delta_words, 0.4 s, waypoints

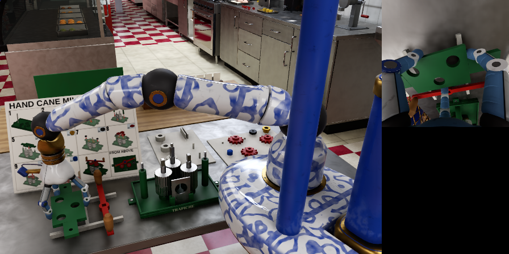R -377 641 804, 0 100 1, 42 -1 91, 94, tips 0 -54 147, 45 22 147, -54 29 147. Base. Camera 689, -1 44 90, 100 1 0

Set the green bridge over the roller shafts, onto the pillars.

R right 52 up 94 away 16 ccw 23 close 15t500522497i464493492m541477492 B500500500
